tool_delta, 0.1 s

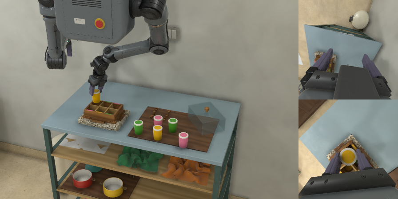R -306 1127 2061, -22 94 25, 76 0 65, 48. L -502 1010 2267, 1 100 0, 29 -1 96, 94. Base. Camera 1288, 0 50 87, 100 0 0

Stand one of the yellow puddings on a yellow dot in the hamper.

R499500502500500500498 L500500500 B500500500
